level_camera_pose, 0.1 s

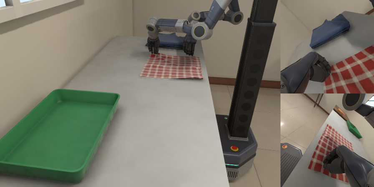R 332 498 1503, -1 100 -3, -28 -3 -96, 0, tips 15 43 125, 22 54 125, 4 51 125, -12 50 122, -27 51 109. L 106 502 1539, 6 100 0, -5 0 -100, 0, tips 15 -45 122, 21 -57 125, 4 -53 123, -13 -53 122, -28 -54 109. Base. Camera 531, 0 47 88, 100 0 0
R583625626499600497472497404000t500500500i500500500m500500500r500500500l500500500 L527625635506600500495500400000t500500500i500500500m500500500r500500500l500500500 B500500500

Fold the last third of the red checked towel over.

Rt502513495i499494497m500498499r500502500l500502500 Lt502491496i499508497
